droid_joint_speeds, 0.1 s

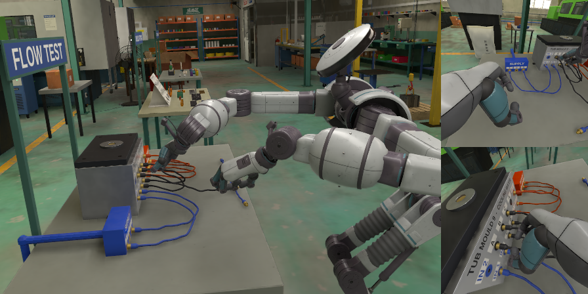R joints 126 11 -93 83 -130 95 -7, 908 105 130, 63 31 -71, 15 -95 -29, 11, tips 24 36 134, 26 82 135, 9 54 92. L joints 139 104 -96 128 -91 51 -127, 576 433 188, 15 -54 -83, -96 -27 1, 18, tips 24 -31 133, 25 -86 135, 8 -54 93. Torso joints 313. Base. Camera 516 1609 667, 8 -96 -28, -100 -6 -5

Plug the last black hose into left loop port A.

[0.15, 0.42, 0.03, 0.66, 0.07, 0.06, -0.18, 0.90, 0.000, 0.000, 0.000, -0.002, -0.016, -0.001, 0.000, 0.000, 0.000, -0.20, -0.33, -0.04, 0.10, 0.11, -0.29, -0.16, 0.84, 0.000, 0.000, 0.000, 0.000, 0.000, 0.000, 0.000, 0.000, 0.000, -0.009, 0.000, 0.000, 0.00]
